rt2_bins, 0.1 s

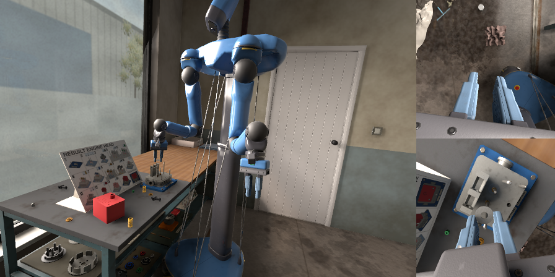R 285 -222 171, -7 -18 -98, -92 40 -1, 24. L 286 471 226, 10 14 -98, 26 -96 -11, 24. Base. Camera 868 830 527, -68 -72 -17, -73 67 8

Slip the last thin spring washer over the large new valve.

0 128 129 126 127 128 128 254 128 128 128 128 128 128 189 128 128 128
